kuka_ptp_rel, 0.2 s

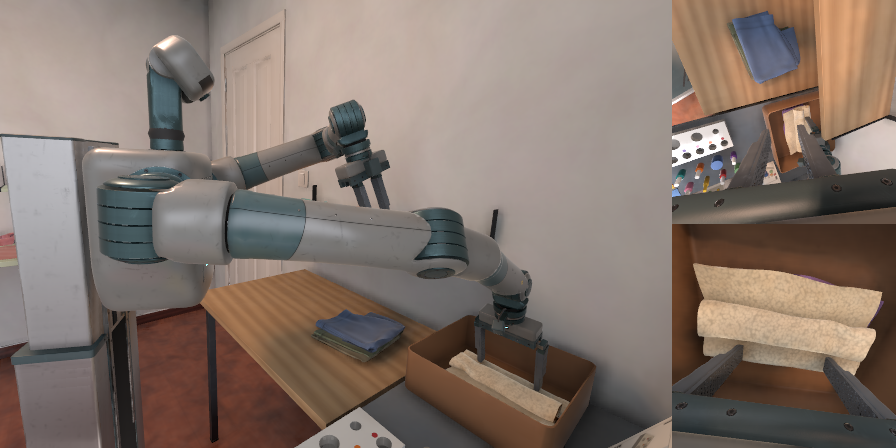R joints 88 10 -125 44 115 -49 4, 853 -132 64, 25 12 -96, -42 91 0, 128. L joints 110 17 -81 116 91 -97 32, 529 -5 422, 38 -2 -92, 85 39 34, 43. Torso joints 682. Base. Camera 216 -742 564, 26 95 -19, 97 -25 4

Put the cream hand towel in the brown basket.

R: PTP_REL {A1 0.26, A2 0.48, A3 -0.20, A4 1.13, A5 -0.14, A6 -1.34, A7 0.52}
